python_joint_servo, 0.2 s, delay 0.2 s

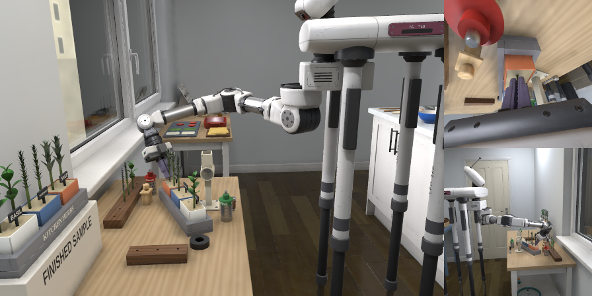R joints 50 95 -104 79 129 -94 -118, 722 -45 99, -46 34 -82, -59 -81 0, 3. Torso joints 669. Base. Camera 320 1207 539, 15 -96 -25, -99 -15 -3
arm.servo_j([0.877, 1.661, -1.807, 1.385, 2.252, -1.640, -2.066])
arm.gripper.move(0.003)
torso.move(0.669)
base.move(0.000, 0.000, 0.000)

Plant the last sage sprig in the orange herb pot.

arm.servo_j([0.877, 1.660, -1.807, 1.385, 2.250, -1.638, -2.067])
arm.gripper.move(0.010)
